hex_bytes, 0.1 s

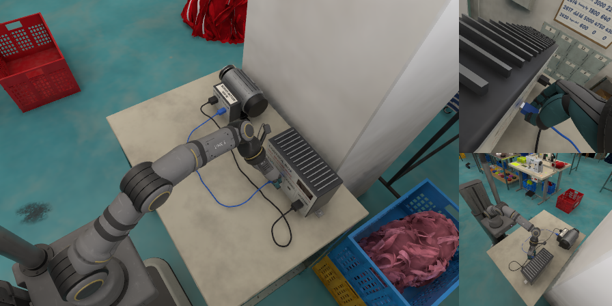R 171 869 467, 27 95 18, 54 1 -84, 11, tips 12 27 104, 14 50 105, 4 51 105. Base. Camera 925, 3 84 54, 100 -3 0

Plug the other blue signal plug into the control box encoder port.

80C7F68067F280282AFFF800800800800800800800800800800800800
